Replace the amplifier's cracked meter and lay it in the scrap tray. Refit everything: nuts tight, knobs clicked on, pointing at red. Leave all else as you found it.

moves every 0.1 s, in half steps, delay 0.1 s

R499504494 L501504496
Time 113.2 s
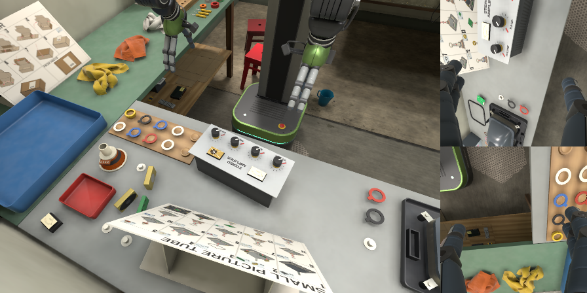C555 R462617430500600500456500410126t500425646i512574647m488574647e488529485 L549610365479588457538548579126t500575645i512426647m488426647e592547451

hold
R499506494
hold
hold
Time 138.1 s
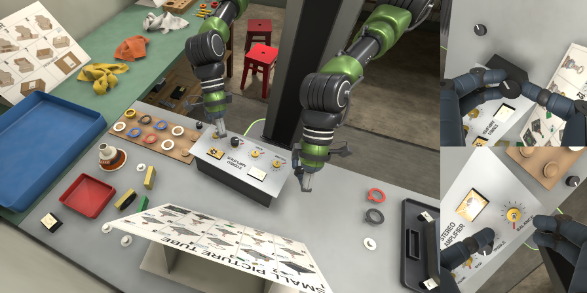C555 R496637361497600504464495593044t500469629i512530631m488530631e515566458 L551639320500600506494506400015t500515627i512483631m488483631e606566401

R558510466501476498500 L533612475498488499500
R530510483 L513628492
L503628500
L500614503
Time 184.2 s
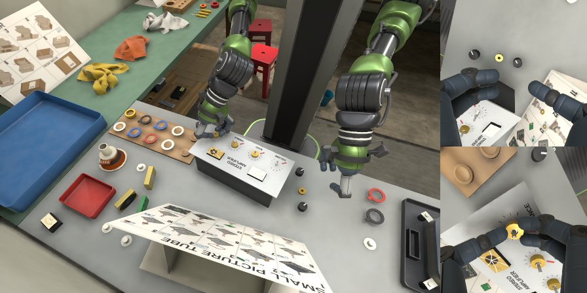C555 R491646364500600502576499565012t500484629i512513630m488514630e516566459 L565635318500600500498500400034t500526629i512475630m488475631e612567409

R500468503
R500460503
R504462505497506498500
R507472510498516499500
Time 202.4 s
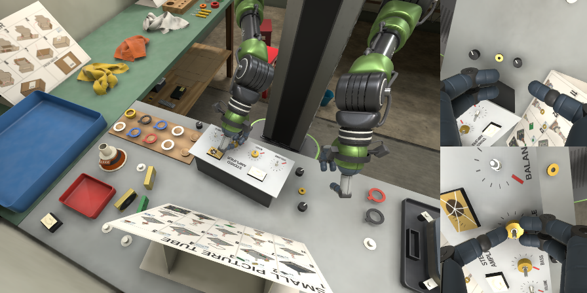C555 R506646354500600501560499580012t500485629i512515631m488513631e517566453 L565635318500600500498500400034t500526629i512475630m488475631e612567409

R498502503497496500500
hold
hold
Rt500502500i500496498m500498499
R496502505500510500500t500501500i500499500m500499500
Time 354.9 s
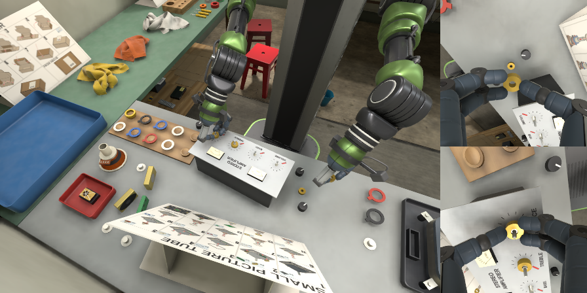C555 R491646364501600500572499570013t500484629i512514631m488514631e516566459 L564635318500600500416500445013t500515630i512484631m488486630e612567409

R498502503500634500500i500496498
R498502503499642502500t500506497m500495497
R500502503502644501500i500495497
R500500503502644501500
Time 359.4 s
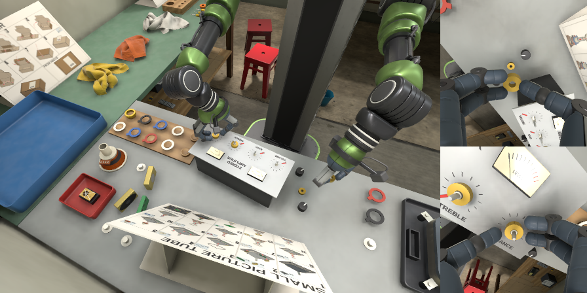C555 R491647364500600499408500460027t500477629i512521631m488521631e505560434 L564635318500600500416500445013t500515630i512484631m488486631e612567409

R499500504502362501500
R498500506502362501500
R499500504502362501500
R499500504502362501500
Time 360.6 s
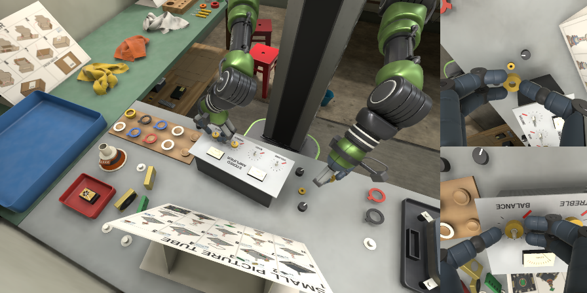C555 R491647364501600500595499470027t500477629i512521631m488521631e515563442 L564635318500600500416500445013t500515630i512484631m488486631e612567409

R499502502497362500500
R500502503497362500500
R500500503497368500500
R500500503497376500500
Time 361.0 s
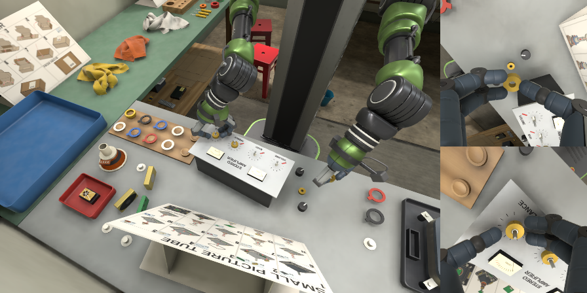C555 R491647364500600502588499548027t500477629i512521631m488521631e516566455 L564635318500600500416500445013t500515630i512484631m488486631e612567409

R499500502496392499500
R499502502496430499500
R497500500496466499500
hold
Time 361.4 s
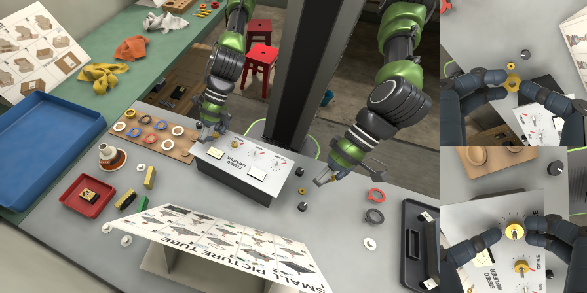C555 R491647363500600500555500583027t500477629i512521631m488521631e517567461 L564635318500600500416500445013t500515630i512484631m488486631e612567409

hold
R500502503
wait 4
R500500503
hold
hold
hold
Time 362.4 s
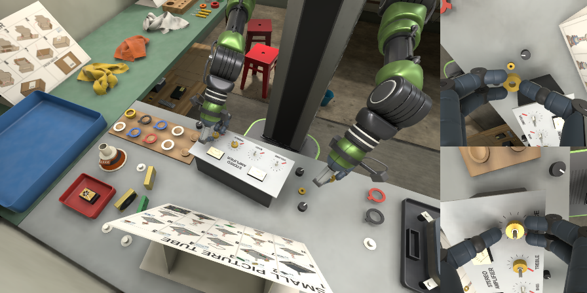C555 R491646363500600500555500584027t500477629i512521631m488521631e517567461 L564635318500600500416500445013t500515630i512484631m488486631e612567409

R499502504500502500500t500504501i500495500m500495500
hold
R499502504500504500500t500505500i500495500m500495500
R500502503500506500500t500505500i500495500m500495500
R500502503500506500500t500505500i500495500m500495500
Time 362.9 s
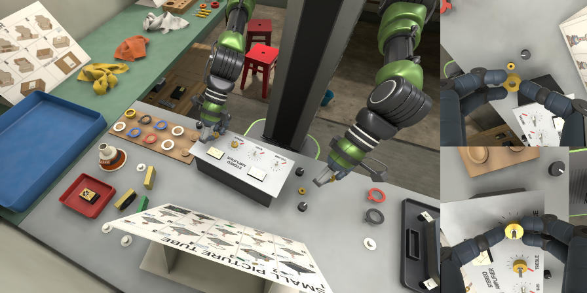C555 R491647363500600500557500582016t500482630i512515631m488516631e517567461 L564635318500600500416500445013t500515630i512484631m488486631e612567409

R500502503500510500500t500500499i500495500m500495500
R499502504500528500500t500502498i500499499m500499499
R499502504500552500500t500505497i500498498m500498498
R499502502500586500500t500508496i500497497m500497497
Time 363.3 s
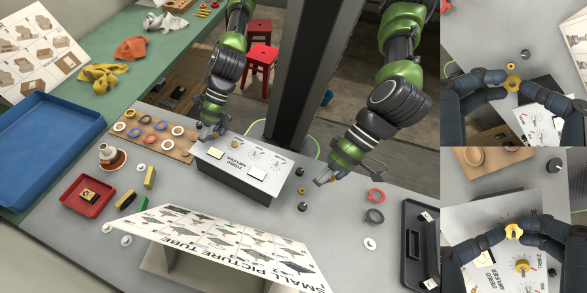C555 R491647364500600500568500574013t500483629i512513630m488513631e517566460 L564635318500600500416500445013t500515630i512484631m488486631e612567409

R498502503500614500500i500497498m500497498
R499502504500632500500i500496498m500496498
R499500504500640500500
R499500504502642501500
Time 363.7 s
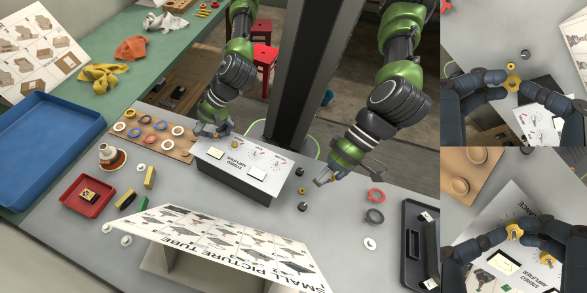C555 R491647364501600500599499512012t500484629i512513630m488514630e516565450 L564635318500600500416500445013t500515630i512484631m488486631e612567409

R499500504502644501500
R499502504502644501500
R501500506502642501500
R501500506501642498500
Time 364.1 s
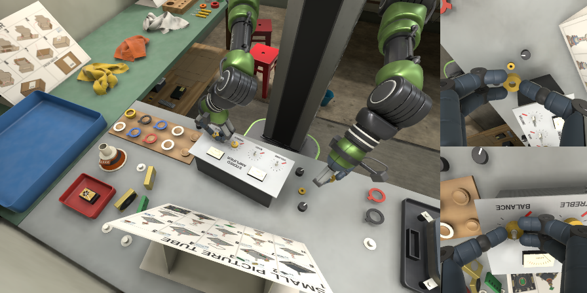C555 R491647364500600499575499434012t500484629i512513630m488514630e514562436 L564635318500600500416500445013t500515630i512484631m488486631e612567409

R501500506501642498500
R502502504502642497500
R502500504501642498500
R502500504501642498500
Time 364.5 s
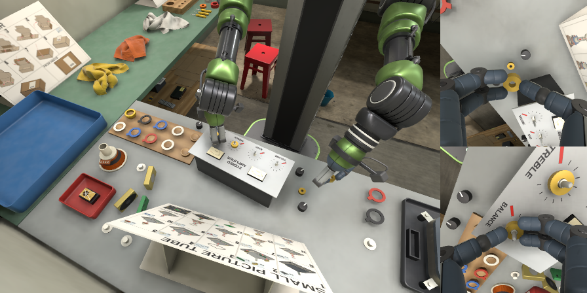C555 R491647364500600499502499400012t500484629i512513630m488514630e509558427 L564635318500600500416500445013t500515630i512484631m488486631e612567409

R502500504501642498500
R502502504501642498500
R500502503501642498500
R500502503500642497500
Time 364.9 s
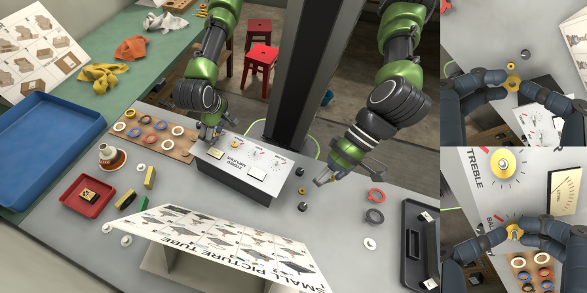C555 R491647364499600500428499431012t500485629i512513630m488514630e505558429 L564635318500600500416500445013t500515630i512484631m488486631e612567409

R500500503500642497500
R500500503498642499500
R500502503498642499500
R500502503498642499500
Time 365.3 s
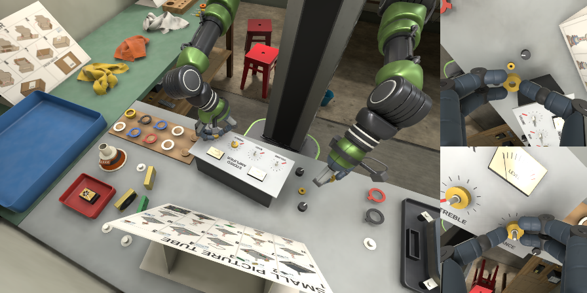C555 R491647364500600500400500507012t500485628i512514630m488514631e507563441 L564635318500600500416500445013t500515630i512484631m488486631e612567409

R500502503498642499500
R500502503498642499500t500505498i500494497m500494497
R500502503499640502500
R500502503499632502500
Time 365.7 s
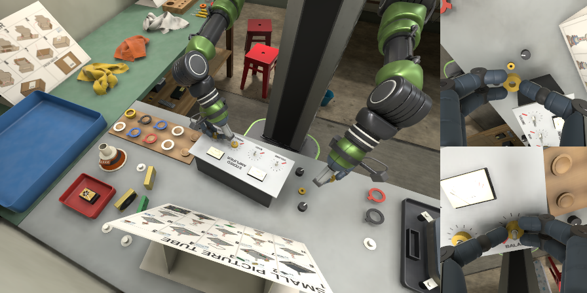C555 R491647363500600501438499578012t500485629i512514630m488514631e513566454 L564635318500600500416500445013t500515630i512484631m488486631e612567409

R499502504499624502500
R500502503496598502500
R500500503496558502500
hold
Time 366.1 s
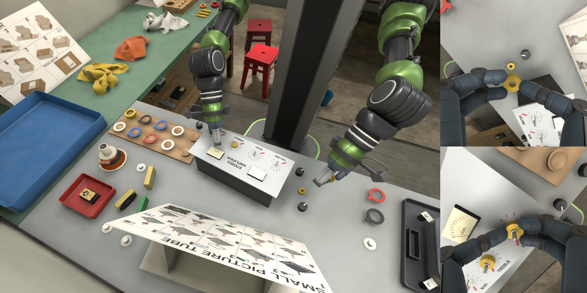C555 R491647363501600500494500600012t500485629i512514630m488514630e516567461 L564635318500600500416500445013t500515630i512484631m488486631e612567409

R500502503499506502500
hold
hold
hold
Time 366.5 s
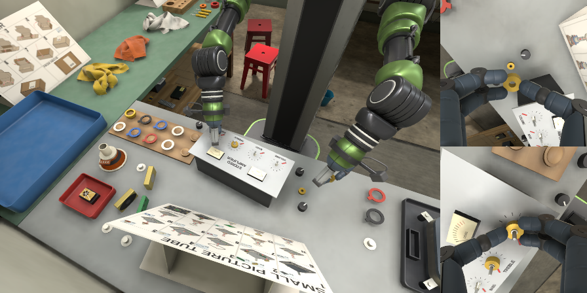C555 R491647363501600500497500600012t500485629i512514630m488514631e516567462 L564635318500600500416500445013t500515630i512484631m488486631e612567409

R500502503499496502500t500504499i500496498m500496498
R500502503500488503500t500501499i500498499m500499499
R500502503502458501500t500499500i500501500m500501500
R500502503502424501500t500498500i500502500m500502500
R500502503499392502500t500497500i500503500m500504500
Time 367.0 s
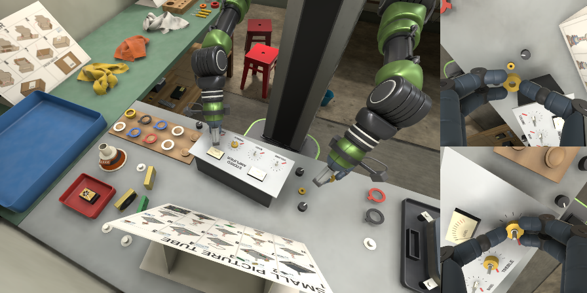C555 R491647363501600500485500599014t500483629i512515631m488514630e515566460 L564635318500600500416500445013t500515630i512484631m488486631e612567409

R500502503497374500500t500496500i500504500m500505500
R499500502498366499500t500495500i500506500m500505500
R498500503498362499500m500504500
R498500503500362500500i500502500
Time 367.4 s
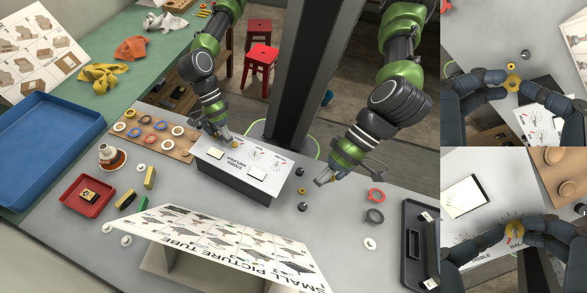C555 R492647364500600500424500564024t500478629i512520631m488519631e511565451 L565635318500600500416500445013t500515630i512484631m488486631e612567409

R499500504500362500500t500500501
R499500504502362501500
R499500504503362500500
R499500504503362500500
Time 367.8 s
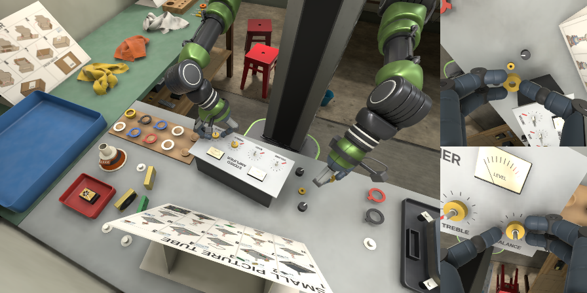C555 R491647364499600499401499489026t500478630i512521631m488521631e506561438 L564635318500600500416500445013t500515630i512484631m488486631e612567409

R499502504503362500500
R499502504502362501500
R498500506502362501500
R498500506502362501500t500499500
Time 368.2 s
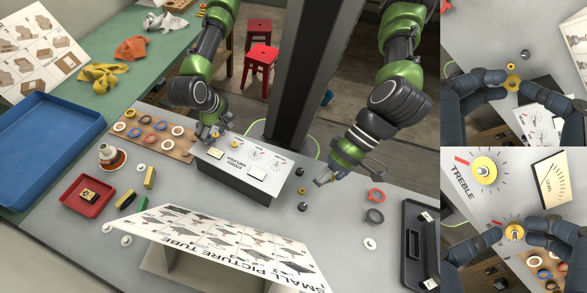C555 R491647364500600499439499421025t500478630i512521631m488521631e505558427 L564635318500600500416500445013t500515630i512484631m488486631e612567409

R499500504502362501500
R500502503502362501500
R500502503499362502500
R499500504499362502500
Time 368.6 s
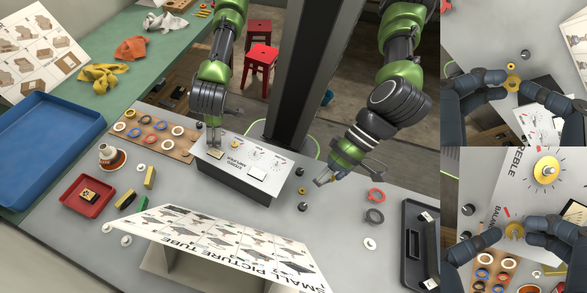C555 R491647364501600500515500401026t500478629i512521631m488521631e510558427 L564635318500600500416500445013t500515630i512484631m488486631e612567409

R498500503499362502500
R498500503500362503500
R498502503500362503500
R499502504499362502500
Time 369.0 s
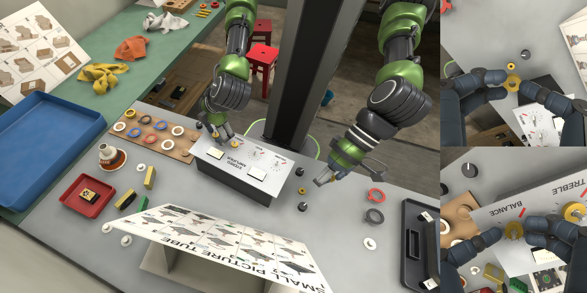C555 R491647364501600500582499443026t500478629i512521631m488521631e514562438 L564635318500600500416500445013t500515630i512484631m488486631e612567409

R500502503499364502500
R500500503497364500500
R500500503497362500500
R499502502497366500500
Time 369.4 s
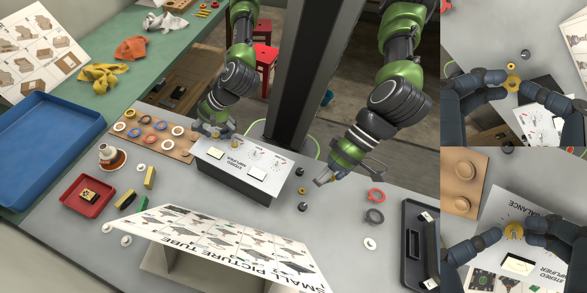C555 R491647364500600501598499519026t500478629i512521631m488521631e516566453 L564635318500600500416500445013t500515630i512484631m488486631e612567409

R499502502497374500500
R500500500497394500500
R499500502496430499500
hold
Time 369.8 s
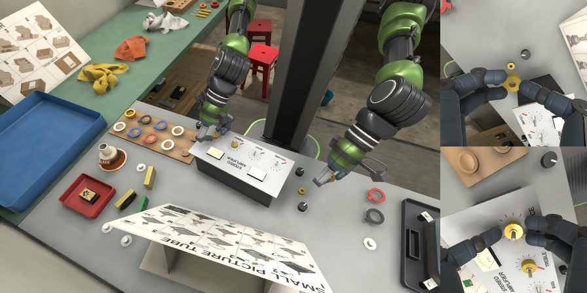C555 R491647364500600501562499579026t500478629i512521631m488521631e517566461 L564635318500600500416500445013t500515630i512484631m488486631e612567409

R499502502498490499500
hold
hold
R499500504500502500500t500502500i500498500m500498500
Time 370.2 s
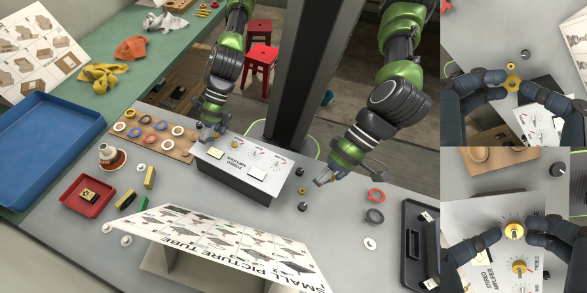C555 R491647363500600500555500584026t500478629i512521631m488521631e517567461 L564635318500600500416500445013t500515630i512484631m488486631e612567409

R499500504500504500500t500505500i500495500m500495500
R499500504500506500500i500495500
R499502502498506499500t500505500i500495500m500495500
R499502502498506499500t500505500i500495500m500495500 Li500507496m500502500
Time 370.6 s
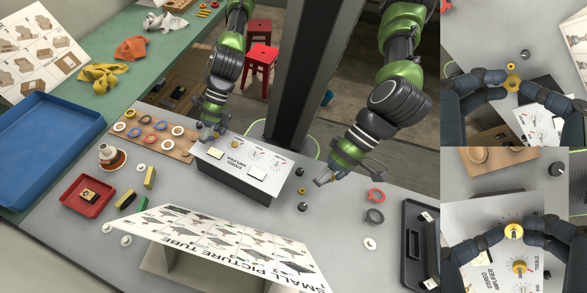C555 R491647364500600500557500582018t500482630i512517631m488517631e517567461 L564635318500600500416500445013t500515630i512484631m488486631e612567409

R500502503500510500500t500499500i500495500m500495500
R499502504500528500500i500499500m500498500
R499502504500552500500t500504498i500498499m500498499
R498502503500586500500t500509496i500497498m500497498
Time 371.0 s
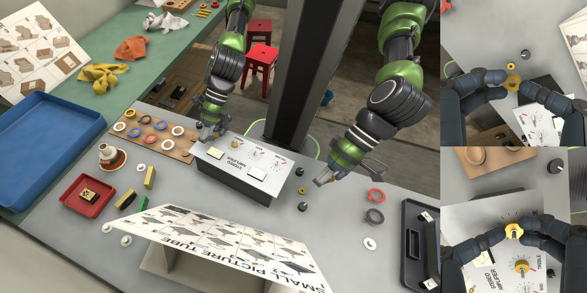C555 R491647364500600500564500577015t500482630i512513631m488513631e517566460 L564635318500600500416500445013t500515630i512484631m488486631e612567409

R498502503500614500500t500512494i500495497m500495497
R499500504500632500500t500510495 Lm500502499
R499500504500640500500i500494496m500494496 Lt500495497
R499500504502642501500
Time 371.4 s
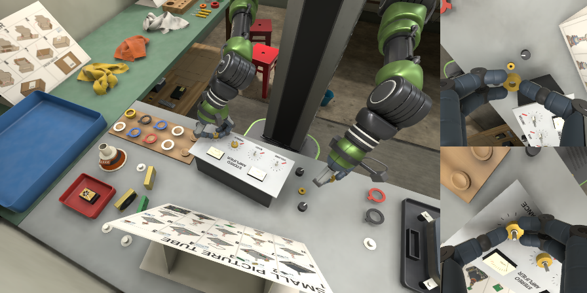C555 R491647364501600500597499522012t500485629i512514631m488514631e516565450 L564635318500600500416500445013t500515630i512484631m488486631e612567409

R501500506502642501500
R502500504502642501500 Lm500503498
R502500504502642501500 Li500508495
R502500504501642498500
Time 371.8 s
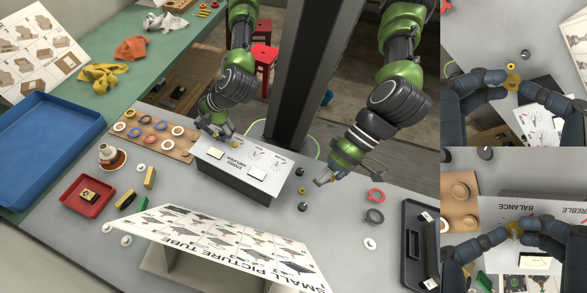C555 R491647364500600499582499443012t500485629i512514630m488514630e514562436 L564635318500600500416500445012t500515629i512484631m488486631e612567409

R502500504501642498500
R502500504501642498500
R502500504501642498500
R502500504501642498500
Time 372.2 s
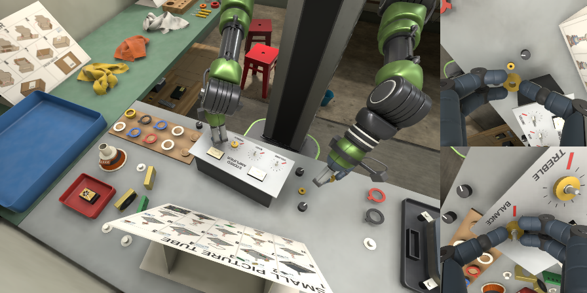C555 R491647364499600499513499401012t500485629i512514630m488514630e509558427 L564635318500600500416500445013t500515629i512484630m488486631e612567409

R502500504500642497500
R500500503500642497500
R500500503500642497500
R502500501501642498500
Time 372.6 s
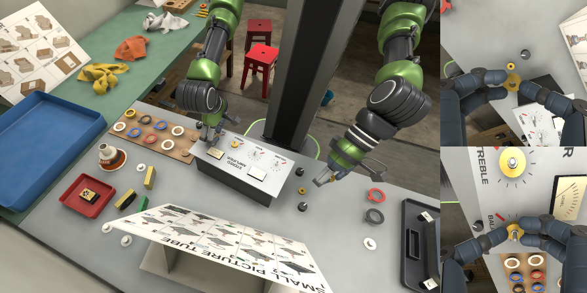C555 R491647364499600499436499424012t500485629i512514630m488514630e505558430 L564635318500600500416500445013t500515629i512484630m488486631e612567409

R502500501501642498500
R502500501498642499500
R500500503498642499500
R500500503498642499500
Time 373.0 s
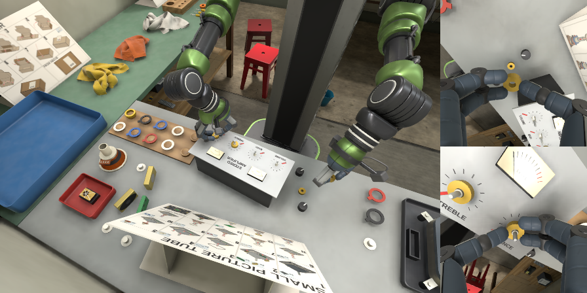C555 R491647364499600500400499496012t500485629i512514630m488514630e507563441 L564635318500600500416500445013t500515629i512484630m488486631e612567409

R499500502498642499500
R499500502498642499500
R498500503498640499500t500507497i500492496m500492496
R499500504497632500500
